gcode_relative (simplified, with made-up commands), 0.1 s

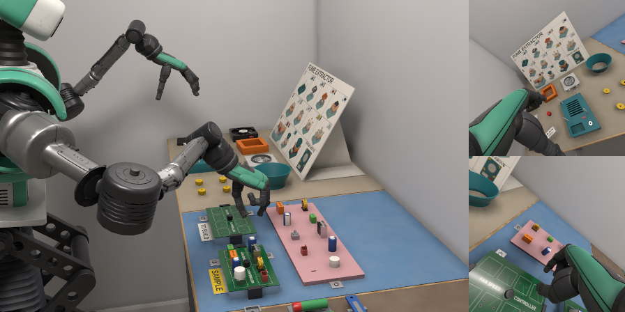R 524 -183 59, -1 0 -100, 99 -17 -1, 12, tips 16 27 125, 15 65 126, 7 43 74, -10 40 66, -22 39 60. L 477 333 234, 0 0 -100, -100 0 0, 96, tips 15 12 123, 21 -106 124, 4 -106 125, -13 -107 122, -28 -104 102. Base. Camera 141 -1266 622, 28 89 -35, 95 -32 -4

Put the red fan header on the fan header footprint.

T1 G91 G1 X9.1 Y-20.5 Z-0.1 A0.0 B0.0 C0.0 S11.4
